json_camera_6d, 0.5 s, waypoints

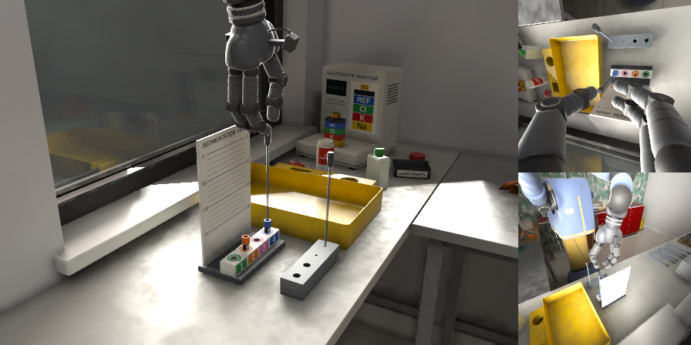R 11 -101 886, 16 82 55, -55 53 -64, 26, tips 0 -24 177, 15 25 178, -15 24 178. Camera 500, -1 -94 -35
{"arm": {"position": [0.011, -0.101, 0.886], "rotation": [0.818, 0.196, -0.541, -0.552, 0.534, -0.640], "gripper": 0.026, "thumb": [0.000, -0.024, 0.177], "index": [0.015, 0.025, 0.178], "middle": [-0.015, 0.024, 0.178]}}

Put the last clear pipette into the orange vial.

{"arm": {"position": [0.107, -0.096, 0.859], "rotation": [0.829, 0.186, -0.527, -0.558, 0.345, -0.755], "gripper": 0.028, "thumb": [0.000, -0.026, 0.176], "index": [0.015, 0.025, 0.179], "middle": [-0.015, 0.024, 0.178]}}
